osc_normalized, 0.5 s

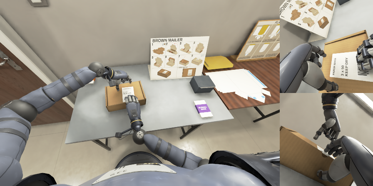R 465 28 59, 80 14 -59, 58 7 81, 52, tips 15 13 124, 20 80 125, 4 80 125, -13 82 122, -28 83 109. L 571 45 108, 3 -6 -100, -52 85 -7, 55, tips 15 2 125, 15 -93 126, 6 -43 75, -10 -40 67, -21 -39 60. Base. Head -6 54. Camera 123 -8 628, 59 -6 -81, -11 -99 0

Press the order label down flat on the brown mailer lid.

[0.015, -0.326, 0.018, 0.001, 0.001, -0.041, -0.11, 0.000, 0.000, 0.000, 0.008, 0.008, 0.000, 0.000, 0.000, 0.000, 0.000, 0.000, 0.000, 0.000, 0.000, 0.000, -0.228, 0.048, 0.011, 0.000, -0.007, -0.265, 0.34, 0.002, -0.076, -0.097, 0.001, 0.074, -0.100, 0.000, 0.000, 0.000, 0.000, 0.000, 0.000, 0.000, 0.000, 0.000, 0.000, 0.000, 0.000, 0.000, 0.000]
